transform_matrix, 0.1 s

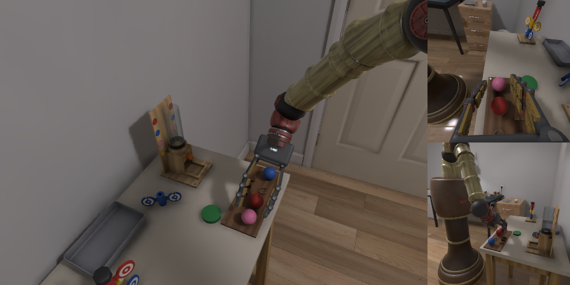R 606 70 57, -28 72 -63, 88 46 14, 59. Camera 287 390 667, 63 -42 -66, -60 -80 -7
matrix: -0.388 0.877 -0.282 0.606 0.515 0.461 0.723 0.070 0.764 0.135 -0.631 0.057; gripper: 0.059

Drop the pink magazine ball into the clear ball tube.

matrix: -0.384 0.880 -0.280 0.605 0.518 0.457 0.723 0.079 0.764 0.133 -0.631 0.040; gripper: 0.048
